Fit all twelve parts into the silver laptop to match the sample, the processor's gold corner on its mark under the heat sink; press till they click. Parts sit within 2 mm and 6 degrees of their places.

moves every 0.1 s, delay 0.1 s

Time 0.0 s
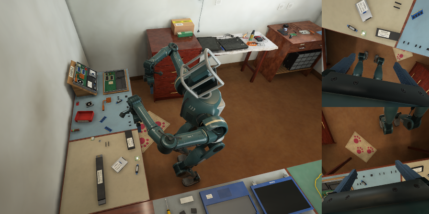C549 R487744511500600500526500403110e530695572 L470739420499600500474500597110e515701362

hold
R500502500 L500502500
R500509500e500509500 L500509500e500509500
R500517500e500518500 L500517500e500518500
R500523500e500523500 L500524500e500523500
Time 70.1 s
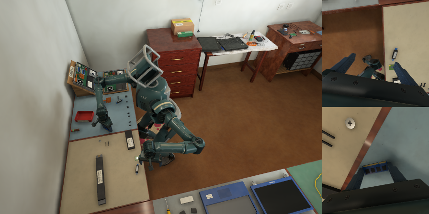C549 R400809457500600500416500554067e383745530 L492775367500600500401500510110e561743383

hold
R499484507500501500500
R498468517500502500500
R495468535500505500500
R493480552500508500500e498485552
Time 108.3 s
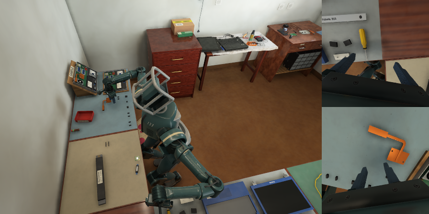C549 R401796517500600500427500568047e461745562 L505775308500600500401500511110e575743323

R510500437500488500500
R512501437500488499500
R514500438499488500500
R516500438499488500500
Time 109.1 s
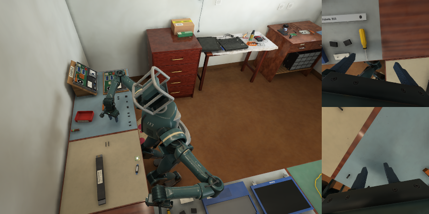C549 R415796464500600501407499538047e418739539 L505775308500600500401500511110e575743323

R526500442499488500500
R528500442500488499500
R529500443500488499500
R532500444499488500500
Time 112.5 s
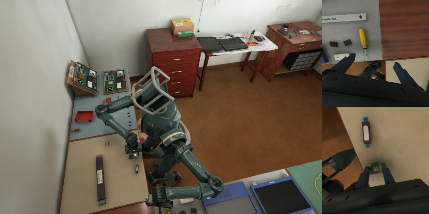C549 R459798400500600500402500482034e405738452 L505775308500600501401500511110e575743323

R458490549
R458496552
R459499553e490499576
R459500554501499500500e498498580
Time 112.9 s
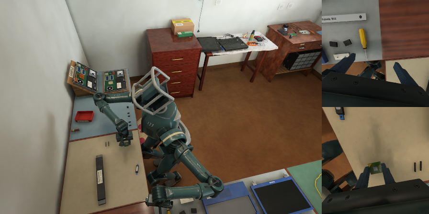C549 R441796421500600500402500482034e397737482 L505775308500600501401500511110e575743323

R461501554
R461501556
R463500557
R464500557
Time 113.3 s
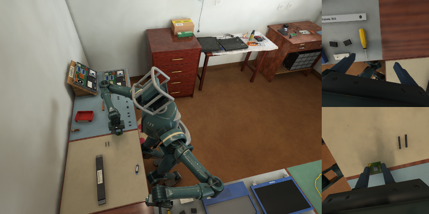C549 R424796445501600500402501481034e403738517 L505775308500600501401500511110e575743323

R466500558
R467501559
R468501560500499501500
R470500560
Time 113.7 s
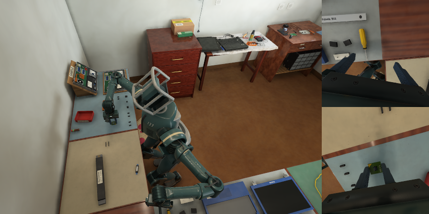C549 R410796470500600499402500480034e423741544 L505775308500600501401500511110e575743323

R471500562
R473500562501500500500
R475500562
R476501562e535505515 Le500500501
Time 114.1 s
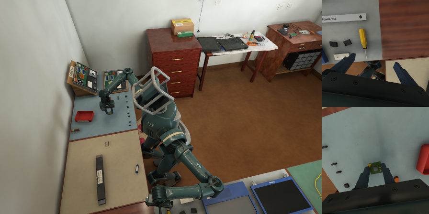C549 R398796496500600500402500480034e443742557 L505775308500600501401500511110e575743323

R478501563e531506510
R480500563501499500500e525504508
R482500564e521503506
R483501565
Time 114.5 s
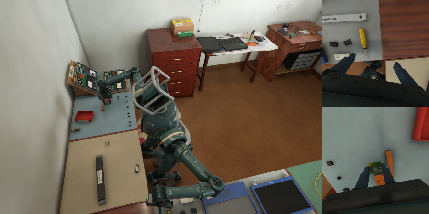C549 R389796524501600500402501479034e454744561 L505775308500600500401500511110e576742324

R485500565
R487499565
R488500566
R489500566e497501499
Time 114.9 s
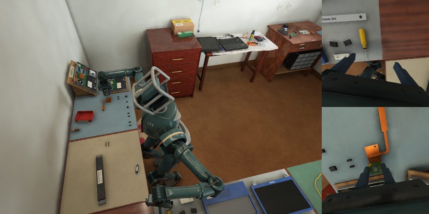C549 R383796552501600500402501479034e458744562 L505775308500600500401500511110e575742324

R492500566e493503498
R494500566500499500500
R495502566
R497505563
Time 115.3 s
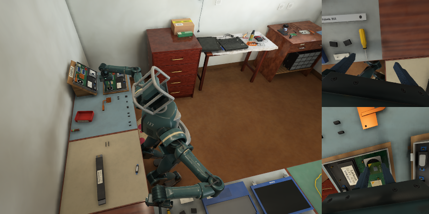C549 R381796581501600499402501479034e452744560 L505775308500600500401500511110e576742324

R498511550502499501500
R498515535
R498510518
R498503505
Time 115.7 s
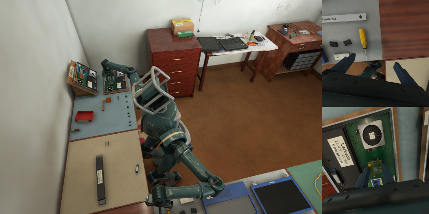C549 R381801597501600500402501478034e444743558 L505775308500600500401500511110e576742324

hold
hold
R499503500
R500506500
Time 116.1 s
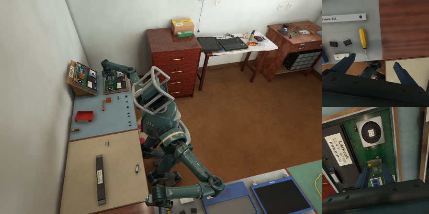C549 R381801597501600501402501478034e444743557 L505775308500600500401500511110e576742324

R500508500
R500508500500500500506
R500505500
R500502500
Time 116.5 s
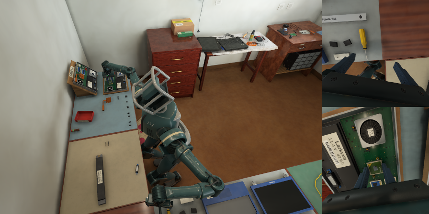C549 R381804597500600500402501478040e444743557 L505775308500600500401500511110e576742324

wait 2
R500499500
R500496500500500500476
hold
R500498500
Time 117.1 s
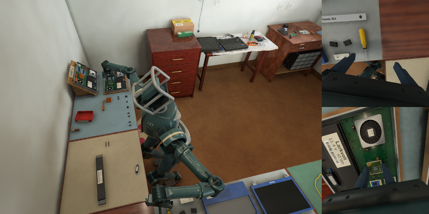C549 R381803597501600501402501478026e444743557 L505775308500600500401500511110e576742324

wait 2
R500500500
R500501500
R500505500
R500508500
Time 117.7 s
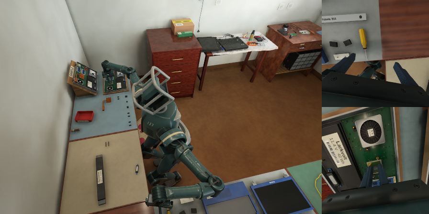C549 R381803597500600500402501478016e444743557 L505775308500600500401500511110e576742324

R500506500
hold
hold
R500496500
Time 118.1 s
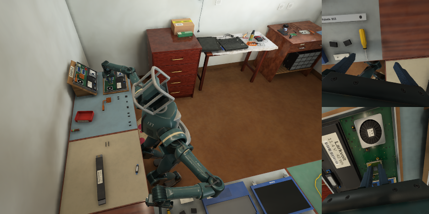C549 R381804597500600501402500478016e444743557 L505775308500600501401500511110e576742324

R500487498500502500503
R501481487500510500500e511502505
R501481473500519500500e519506506
R501487460500529500500e522503508
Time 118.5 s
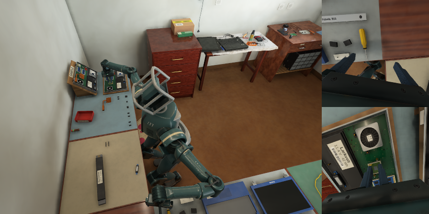C549 R381797591500600501400501492016e449744559 L505775308500600500401500511110e575743324

R502493450500538500500e523503506
R503498446500542500500
R503500446499542500500
R503501445499542500500
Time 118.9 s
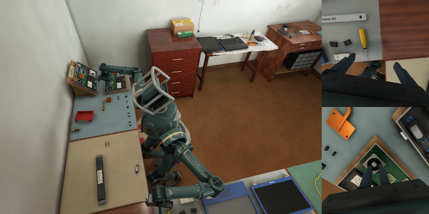C549 R382796569500600502413499548019e457745561 L505775308500600500401500511110e575742324

R503501444499543500500
R502503445499542500500e497502499
R502506448499540500500e495502499
R502510458499533500500e495500499
